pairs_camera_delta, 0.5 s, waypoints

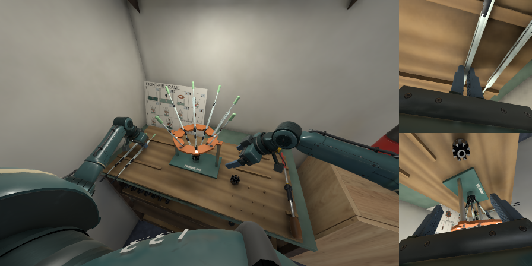R 140 92 524, -47 41 78, -56 54 -63, 96. L -315 73 760, 10 54 83, -95 -21 25, 8. Base. Head 19 40. Camera 1342, 0 -77 -64

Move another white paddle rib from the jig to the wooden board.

R: position x=+0 y=+0 z=+0 | L: position x=+0 y=+6 z=+5 rotation rx=+0.2 ry=-0.3 rz=+0.0 grip=-8 | base forward=+0 left=+0 turn_left=+0.0 | head pan=-0.1 tilt=+0.0
